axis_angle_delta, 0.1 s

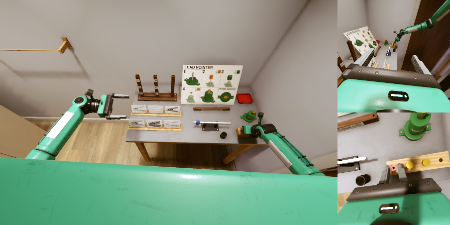R 559 -476 72, 48 1 -88, 3 -100 0, 23. L 521 247 329, 8 -99 -7, -100 -8 -6, 110. Base. Camera 124 4 911, 54 3 -84, 6 -100 0

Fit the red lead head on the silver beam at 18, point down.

right position: 0.0 0.0 0.7; gripper: 0.0
left position: 0.0 0.0 0.0; rotation: -0.23 -0.97 0.03 0.1
base: 0.0 0.0 0.0
